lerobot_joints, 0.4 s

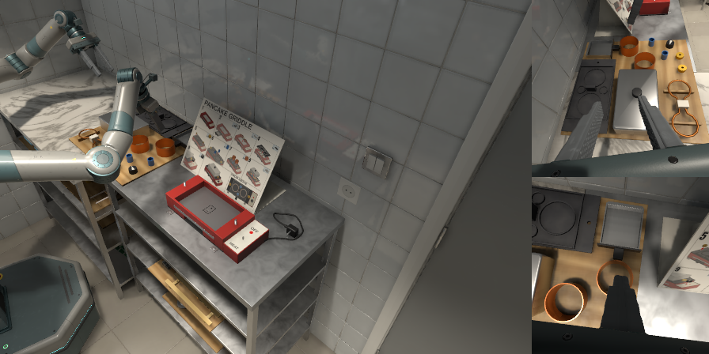R joints 75 19 -54 86 -123 102 38, 757 -88 147, 34 9 -93, 25 -97 -1, 0. L joints 65 52 -31 97 -81 90 -24, 657 287 258, 30 -64 -71, -90 -43 0, 56. Torso joints 711. Base. Camera 385 -1368 981, 44 62 -65, 84 -55 5
{"right_j1.pos": 75.2, "right_j2.pos": 18.6, "right_j3.pos": -54.3, "right_j4.pos": 85.6, "right_j5.pos": -123.0, "right_j6.pos": 102.2, "right_j7.pos": 38.1, "right_grip.pos": 0, "left_j1.pos": 65.0, "left_j2.pos": 51.7, "left_j3.pos": -30.6, "left_j4.pos": 97.2, "left_j5.pos": -81.4, "left_j6.pos": 89.6, "left_j7.pos": -24.4, "left_grip.pos": 44, "t1.pos": 711.5, "forward.pos": 0.0, "left.pos": 0.0, "turn_left.pos": 0.0}

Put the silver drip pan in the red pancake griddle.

{"right_j1.pos": 80.4, "right_j2.pos": 8.2, "right_j3.pos": -60.4, "right_j4.pos": 55.9, "right_j5.pos": -119.4, "right_j6.pos": 97.6, "right_j7.pos": 25.8, "right_grip.pos": 35, "left_j1.pos": 65.0, "left_j2.pos": 51.7, "left_j3.pos": -30.6, "left_j4.pos": 97.2, "left_j5.pos": -81.4, "left_j6.pos": 89.6, "left_j7.pos": -24.3, "left_grip.pos": 44, "t1.pos": 711.5, "forward.pos": 0.0, "left.pos": 0.0, "turn_left.pos": 0.0}
